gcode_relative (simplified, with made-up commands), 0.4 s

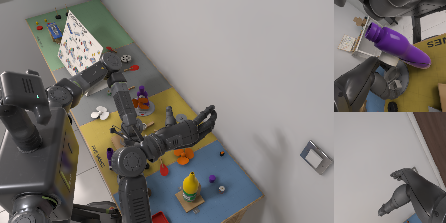R 456 -5 575, 37 90 -24, 92 -31 24, 96, tips 15 -12 123, 21 106 124, 4 106 125, -13 107 122, -28 104 102. L 249 117 20, 21 -13 -97, 50 87 -1, 66, tips 15 -4 124, 24 -86 126, 6 -86 126, -10 -43 56, -22 -42 51. Base. Camera 345 -496 1168, 6 64 -77, 100 -10 0

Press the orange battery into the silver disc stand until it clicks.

T2 G91 G1 X0.1 Y0.3 Z13.7 A0.0 B0.0 C0.0 S82.4
T2 M100 (thumb) -0.1 7.5 -0.1
T2 M100 (index) 0.0 -8.1 0.0
T2 M100 (middle) 0.0 -9.0 0.0
T2 M100 (ring) 0.2 1.2 4.1
T2 M100 (little) -0.4 1.0 3.1
